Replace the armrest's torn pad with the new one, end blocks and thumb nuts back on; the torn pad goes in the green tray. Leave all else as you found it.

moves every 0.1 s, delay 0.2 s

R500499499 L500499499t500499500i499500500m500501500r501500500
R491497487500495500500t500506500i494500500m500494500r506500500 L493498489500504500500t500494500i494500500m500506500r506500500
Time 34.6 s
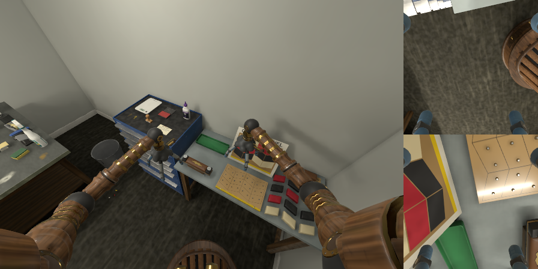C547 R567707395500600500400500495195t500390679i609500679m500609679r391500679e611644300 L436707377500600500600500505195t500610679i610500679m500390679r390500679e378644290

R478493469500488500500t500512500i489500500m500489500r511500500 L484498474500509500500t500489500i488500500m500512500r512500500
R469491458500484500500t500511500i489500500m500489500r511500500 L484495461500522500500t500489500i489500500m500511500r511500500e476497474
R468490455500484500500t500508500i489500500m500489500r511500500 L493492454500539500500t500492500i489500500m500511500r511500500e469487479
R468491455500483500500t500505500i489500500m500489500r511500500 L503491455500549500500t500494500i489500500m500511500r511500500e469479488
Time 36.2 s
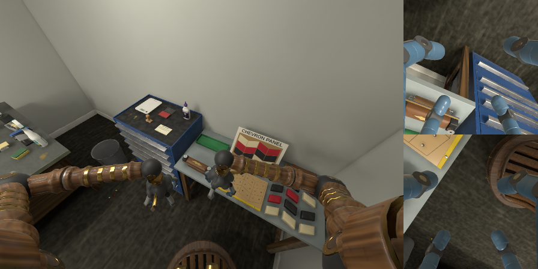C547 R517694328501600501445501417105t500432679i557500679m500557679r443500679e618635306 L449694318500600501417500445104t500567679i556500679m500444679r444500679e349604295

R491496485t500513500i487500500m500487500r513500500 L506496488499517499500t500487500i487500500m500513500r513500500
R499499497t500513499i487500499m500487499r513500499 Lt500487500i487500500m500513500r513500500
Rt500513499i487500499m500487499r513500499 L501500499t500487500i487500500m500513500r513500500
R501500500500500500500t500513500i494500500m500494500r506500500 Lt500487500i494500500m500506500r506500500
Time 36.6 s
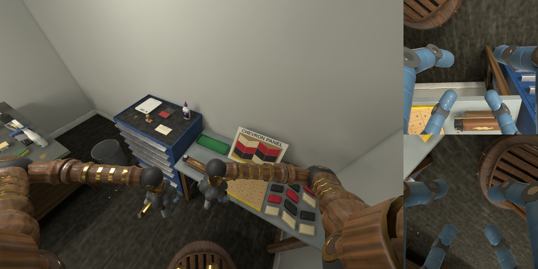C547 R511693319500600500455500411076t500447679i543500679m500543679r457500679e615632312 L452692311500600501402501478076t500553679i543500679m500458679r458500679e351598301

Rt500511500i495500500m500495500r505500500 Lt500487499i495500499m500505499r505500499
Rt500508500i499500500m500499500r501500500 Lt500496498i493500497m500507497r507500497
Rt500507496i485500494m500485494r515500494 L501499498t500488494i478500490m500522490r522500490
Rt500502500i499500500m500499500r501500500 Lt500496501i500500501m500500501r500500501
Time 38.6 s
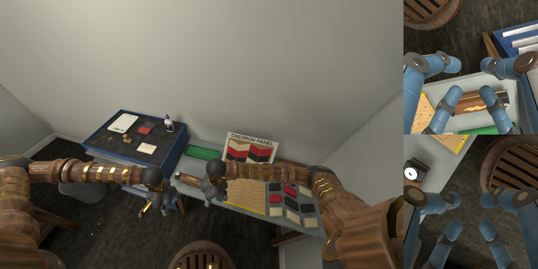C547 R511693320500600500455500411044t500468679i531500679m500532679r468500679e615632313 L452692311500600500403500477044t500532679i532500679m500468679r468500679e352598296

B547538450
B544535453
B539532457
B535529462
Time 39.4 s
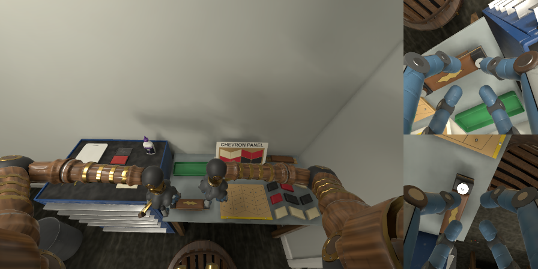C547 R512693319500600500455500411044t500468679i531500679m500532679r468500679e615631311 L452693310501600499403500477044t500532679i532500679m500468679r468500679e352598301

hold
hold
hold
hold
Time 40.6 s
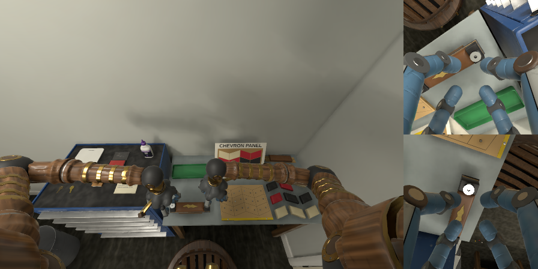C547 R511693320500600500455500411044t500468679i531500679m500532679r468500679e614632312 L452693311500600500403500477044t500532679i532500679m500468679r468500679e351598302

R487535498 L502535514
R493521497 L501520508
R499506497 L501505501
R501499498 L501499498
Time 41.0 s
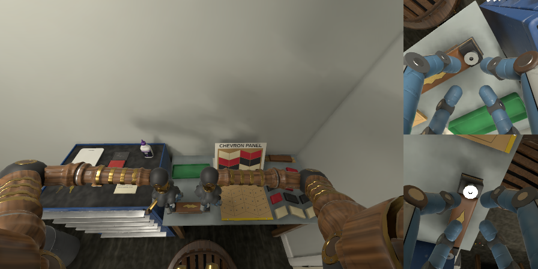C547 R505710318501600499455500411044t500468679i531500679m500532679r468500679e609637311 L453710318500600499403500477044t500532679i532500679m500468679r468500679e356606302

hold
hold
hold
L500499500
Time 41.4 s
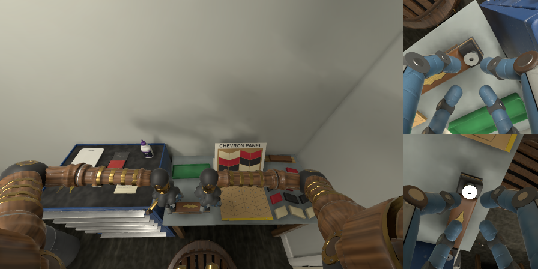C547 R505710319500600500455500411044t500468679i531500679m500532679r468500679e609637311 L453710318500600499403500477044t500532679i532500679m500468679r468500679e355606302

Re499504499
R500499499e499506500 Le500501503
Re500507502 Le499503503
Re500509504 L501498499e499505502
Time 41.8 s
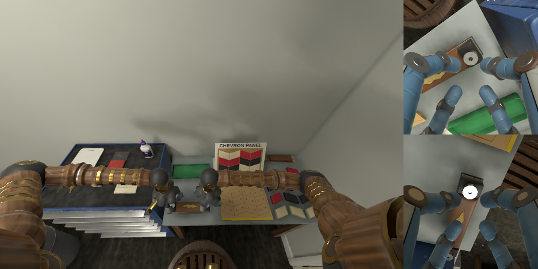C547 R505708319500600500455500411044t500468679i531500679m500532679r468500679e609637311 L453708318500600500403500477044t500532679i532500679m500468679r468500679e355605302

R501499499e500511504 Le498507502
Re499512504 Le498507503
Re499514505 Le498508503
Re498515505 Le498509503
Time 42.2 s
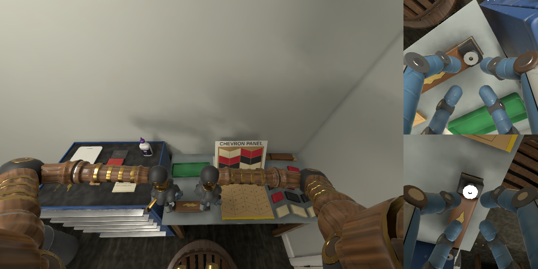C547 R505703319500600500455500411044t500468679i531500679m500532679r468500679e609636312 L453703318501600500403500477044t500532679i532500679m500468679r468500679e354602303

Re498515506 Le498509503
Re498515506 Le498509503
Re498516506 Le498509503
Re497516506 Le498509503
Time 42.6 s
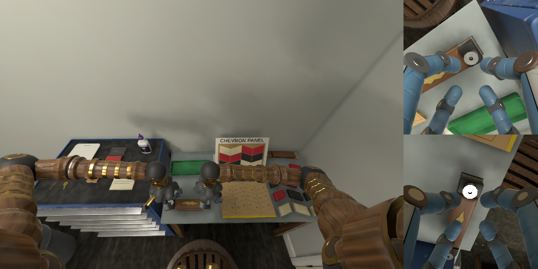C547 R505695319500600500455500411044t500468679i531500679m500532679r468500679e609634314 L453695318500600500403500477044t500532679i532500679m500468679r468500679e353598304

Re497516506 Le499509503
Re497515506 Le499509503
Re497515507 L501500499e499509503
Re497513506 Le499508503
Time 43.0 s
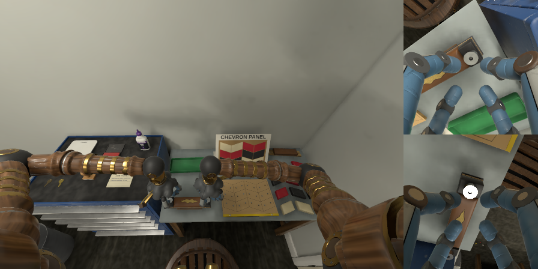C547 R505686319500600500455500411044t500468679i531500679m500532679r468500679e608632316 L453686318500600500403500477044t500532679i532500679m500468679r468500679e352593305

Re497511505 Le499506502
Re497508504 L500500499e500505501
R500501499 Le500504501
L501501499
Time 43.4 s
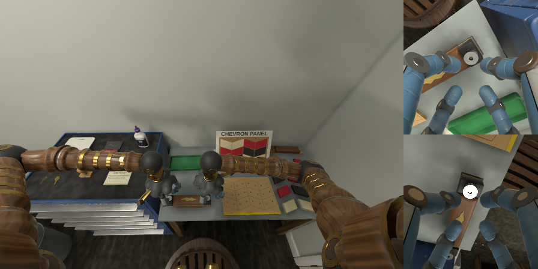C547 R505679319500600500455500411044t500468679i531500679m500532679r468500679e607631318 L453679318500600500403500477044t500532679i532500679m500468679r468500679e351589305

hold
L501500499
hold
hold
R501501499500522500500 L500501499500515500500
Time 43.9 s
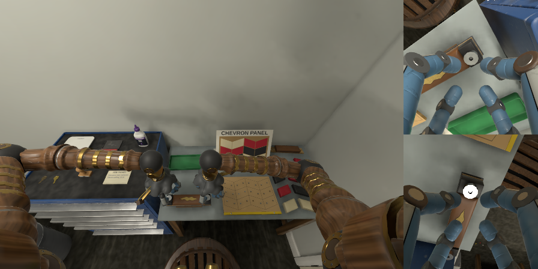C547 R505678319500600500455500411044t500468679i531500679m500532679r468500679e606631319 L453678318500600499403500477044t500532679i532500679m500468679r468500679e351589306

R501503499500543500500 L500503499500530500500
R501504499500550500500 L501503499500535500500
R501503499501550500500 L501503499500535500500
R500503498501549500500e491520484 L500503499501534500500
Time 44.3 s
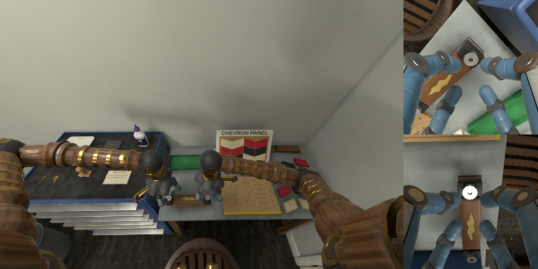C547 R505678319500600499422499437044t500468679i531500679m500532679r468500679e605638314 L453679318500600499400500507044t500532679i532500679m500468679r468500679e352585308

R500504499500548499500e496507496 L500502499501533499500
R501504500500547499500e499502499 L501502499500533500500
R500503499500547500500e500502498 L501503500500533500500
R500503499500548500500e500502498 L501503500500533500500
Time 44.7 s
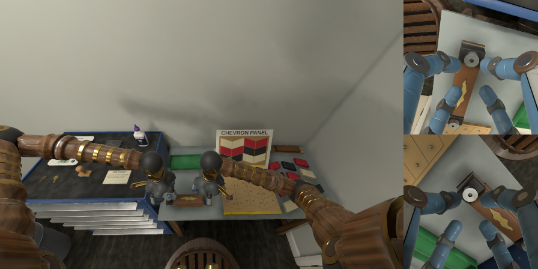C547 R505680319500600500400500508044t500468679i531500679m500532679r468500679e601647306 L453680318500600500417500556044t500532679i532500679m500468679r468500679e354576312

R501503499500548500500e500502497 L501502499500533500500
R501503499501547500500e500502496 L500502499500533500500
R501503499501547500500e500503497 L500503499500533500500
R500502499500548500500e500503497 L501503499500533500500
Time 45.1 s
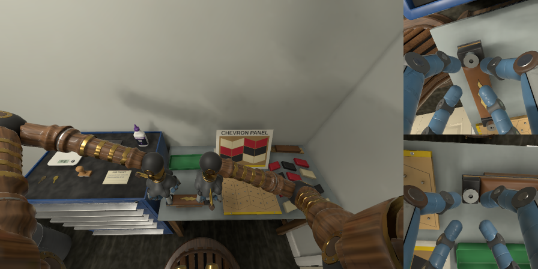C547 R505681319500600500432500573044t500468679i531500679m500532679r468500679e601648304 L453681318500600500456500590044t500532679i532500679m500468679r468500679e358568317

R500502499500548500500e500502497 L500502499500533500500
R501503499500547500500e501502497 L500502499500533499500
R501504499500547500500e501503496 L501503499500533499500
R501503499500548500500e501503496 L501502499500533500500
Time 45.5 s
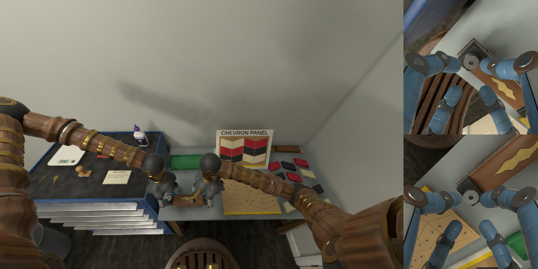C547 R505683319501600500499500600044t500468679i531500679m500532679r468500679e600649302 L453683318500600500506500600044t500532679i532500679m500468679r468500679e363560322

R501502499501548500500e501502497 L501502499500533500500
R501503499501548500500e501502497 L500503499500533500500
R500503499500547500500e500502497 L500503499500533500500
R500503499500541500500e500502497 L500502499500529500500e509492505
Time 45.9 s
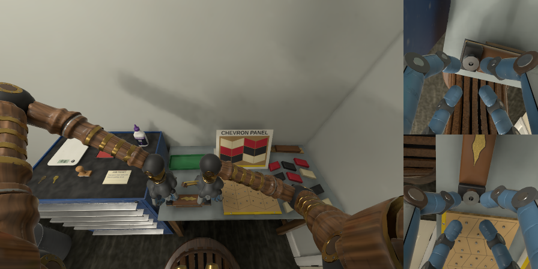C547 R505684319501600500573500568044t500468679i531500679m500532679r468500679e600651300 L453684318500600499560500580044t500532679i532500679m500468679r468500679e371550327

R500501499501523500500 L501500499500516500500
hold
R500499498500500501500
L500500499
